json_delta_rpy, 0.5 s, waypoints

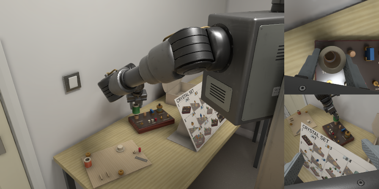R 494 -161 401, 25 80 -54, 97 -21 14, 110. L 662 267 120, 41 -3 -91, -7 -100 0, 44. Base. Camera -420 532 709, 87 -25 -42, -29 -96 -3

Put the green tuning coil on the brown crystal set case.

{"right": {"position": {"x": -0.3, "y": -0.1, "z": 0.1}}, "left": {"position": {"x": -0.5, "y": 0.2, "z": -22.1}, "grip": 0.37}, "base": {"forward": 0.1, "left": 0.0, "turn_left": 0.0}}
